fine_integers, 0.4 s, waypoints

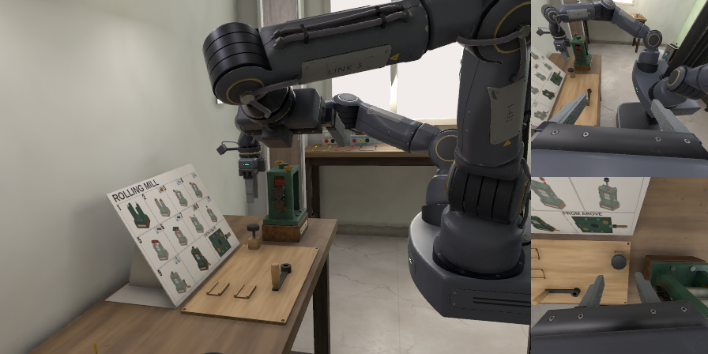R 618 -160 163, 0 0 -100, 10 -100 0, 52. L 358 350 389, -15 -87 -47, -99 16 2, 110. Base. Camera 232 996 459, 28 -94 -19, -96 -27 -5
61780,-15967,16283,-31375,-1570,68,5217,35806,34978,38866,14154,-16444,8264,11000,0,0,0

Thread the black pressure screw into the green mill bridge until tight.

62109,-15746,10211,-31074,-4700,-34,5217,35823,34968,38863,14149,-16446,8270,11000,1,-1,-1
